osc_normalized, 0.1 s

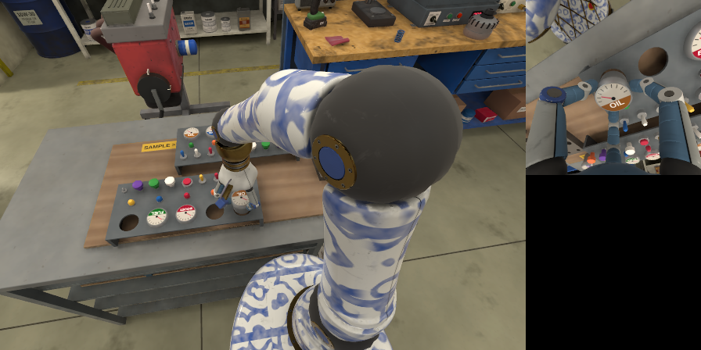R 371 147 973, -1 0 -100, 84 55 0, 51, tips 0 -33 146, 29 17 146, -29 17 146. Base. Camera 14 140 1542, 60 -9 -80, -14 -99 0

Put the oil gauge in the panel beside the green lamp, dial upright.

[0.000, 0.001, -0.012, 0.000, 0.000, 0.000, 0.49, 0.000, 0.000, 0.000, 0.000, 0.000, 0.000, 0.000, 0.000, 0.000, 0.000, 0.000, 0.000]
